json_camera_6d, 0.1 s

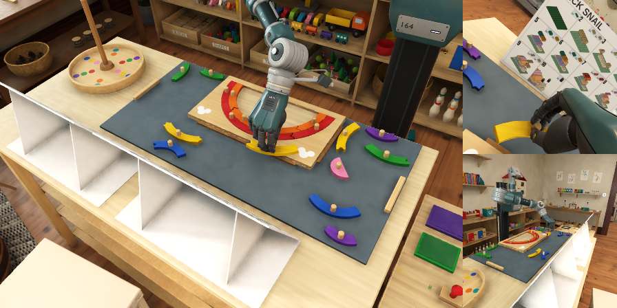R 103 -25 952, 6 69 72, -53 64 -56, 5, tips 15 37 124, 24 58 126, 6 57 125, -10 41 62, -21 39 56. Base. Camera 780, -6 -68 -73
{"arm": {"position": [0.103, -0.025, 0.952], "rotation": [0.848, 0.345, -0.402, -0.526, 0.638, -0.562], "gripper": 0.005, "thumb": [0.015, 0.037, 0.124], "index": [0.024, 0.058, 0.126], "middle": [0.006, 0.057, 0.125], "ring": [-0.010, 0.041, 0.062], "little": [-0.021, 0.039, 0.056]}, "base": [0.000, 0.000, 0.000]}

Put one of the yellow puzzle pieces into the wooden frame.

{"arm": {"position": [0.134, -0.062, 0.986], "rotation": [0.938, 0.201, -0.281, -0.338, 0.702, -0.627], "gripper": 0.000, "thumb": [0.016, 0.042, 0.123], "index": [0.024, 0.055, 0.126], "middle": [0.006, 0.055, 0.125], "ring": [-0.010, 0.041, 0.063], "little": [-0.021, 0.039, 0.056]}, "base": [0.000, 0.000, 0.000]}
